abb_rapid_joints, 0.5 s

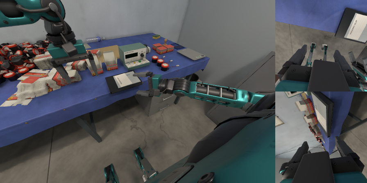R joints -13 66 -12 130 34 -15 123, 434 -206 845, 78 56 -29, -34 -1 -94, 93. L joints 108 13 -99 78 -72 89 -117, 486 21 942, 0 0 -100, 0 -100 0, 94. Torso joints 94. Camera 111 -37 1168, 61 -32 -72, -46 -89 0
T_ROB_R: MoveAbsJ [-13.4,66.1,-11.9,130.3,34.1,-14.5,123.5], vmax, fine, tool0;
T_ROB_R: g_MoveTo 93.4;
T_ROB_L: MoveAbsJ [108.0,13.0,-99.5,78.0,-71.8,88.6,-116.6], vmax, fine, tool0;
T_ROB_L: g_MoveTo 94.0;
Set_torso [93.5];

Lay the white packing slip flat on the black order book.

T_ROB_R: MoveAbsJ [-14.4,66.5,-10.9,130.6,34.1,-14.1,123.7], vmax, fine, tool0;
T_ROB_R: g_MoveTo 93.5;
